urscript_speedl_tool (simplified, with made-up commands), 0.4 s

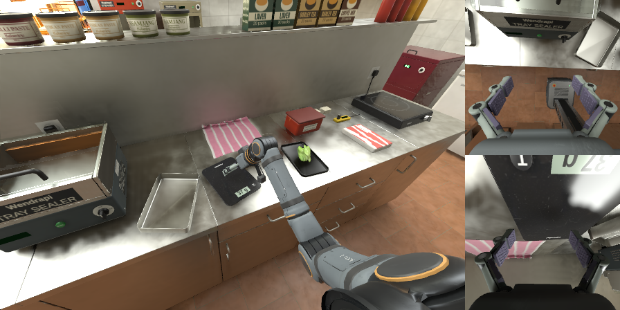R 14 553 533, -39 83 39, -80 -9 -59, 99. L -449 276 128, -11 94 33, 90 -5 44, 106. Camera 1457, 0 67 75, 100 0 0

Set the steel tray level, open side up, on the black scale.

right: speedl(in_tool([-0.063, 0.090, -0.025, -0.24, -0.04, -0.42]), a=5)
right: rq_move(63)
left: speedl(in_tool([-0.001, 0.000, 0.000, 0.00, -0.01, 0.00]), a=5)
left: rq_move(58)
